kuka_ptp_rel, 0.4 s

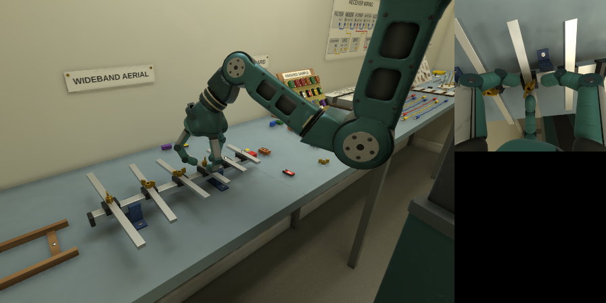R joints -36 -4 122 19 -80 154, 328 227 65, 4 4 -100, -42 -90 -5, 37, tips 0 -26 137, 23 14 137, -23 13 136. Torso joints 755. Base. Camera -196 384 368, 83 -34 -44, -38 -92 0

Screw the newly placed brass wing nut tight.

PTP_REL {A1 -0.02, A2 4.37, A3 -2.22, A4 -1.07, A5 -5.11, A6 1.25}
GRIP(36.7)
